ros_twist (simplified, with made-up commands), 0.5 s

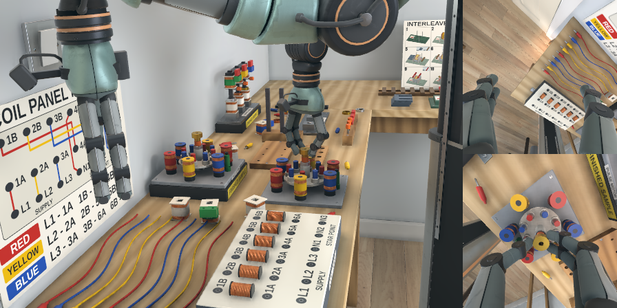R 120 -281 904, 1 -1 -100, 39 -92 1, 20, tips 0 -19 145, 12 18 146, -12 18 146. L 599 129 1081, 0 0 -100, 0 -100 0, 126, tips 0 75 145, 12 -74 147, -12 -74 147. Base. Camera 642 730 1288, -30 -90 -32, -94 34 -5

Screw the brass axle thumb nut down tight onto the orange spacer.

right_twist: {linear: {x: 0.023, y: -0.016, z: 0.099}, angular: {x: 0.00, y: 0.00, z: 0.00}}
right_gripper: {position: 0.061}
right_thumb: {thumb_x: 0.000, thumb_y: -0.043, thumb_z: 0.001}
right_index: {index_x: 0.000, index_y: 0.037, index_z: 0.002}
right_middle: {middle_x: 0.000, middle_y: 0.041, middle_z: 0.001}
left_twist: {linear: {x: 0.000, y: 0.001, z: 0.000}, angular: {x: 0.00, y: 0.00, z: 0.00}}
left_gripper: {position: 0.126}
left_thumb: {thumb_x: 0.000, thumb_y: 0.000, thumb_z: 0.000}
left_index: {index_x: 0.000, index_y: 0.000, index_z: 0.000}
left_middle: {middle_x: 0.000, middle_y: 0.000, middle_z: 0.000}
cmd_vel: {linear: {x: 0.000, y: 0.000}, angular: {z: 0.000}}
